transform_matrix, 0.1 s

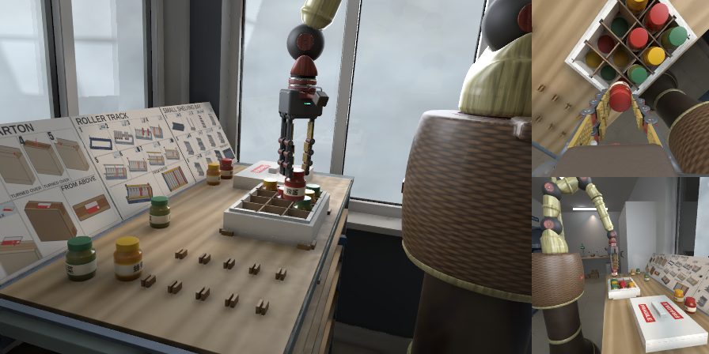R 430 148 190, 0 0 -100, -58 -82 0, 39. Base. Camera 102 972 395, 43 -87 -26, -89 -46 6
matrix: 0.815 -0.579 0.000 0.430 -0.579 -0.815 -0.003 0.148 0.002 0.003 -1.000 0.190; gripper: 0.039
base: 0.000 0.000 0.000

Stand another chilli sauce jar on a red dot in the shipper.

matrix: 0.816 -0.579 -0.005 0.419 -0.579 -0.816 -0.002 0.147 -0.003 0.004 -1.000 0.172; gripper: 0.030
